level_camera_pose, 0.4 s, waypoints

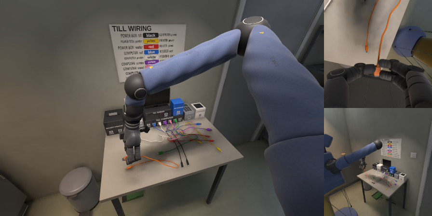R -155 529 399, -17 98 -11, 48 -1 -88, 6, tips 0 -17 159, 15 10 161, -15 14 162. Base. Head -17 32. Camera 1499, 0 54 84, 100 0 0
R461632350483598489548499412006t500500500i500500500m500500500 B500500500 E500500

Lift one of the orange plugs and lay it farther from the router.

R449650346486599492545499411000t500515491i500488492m500485492
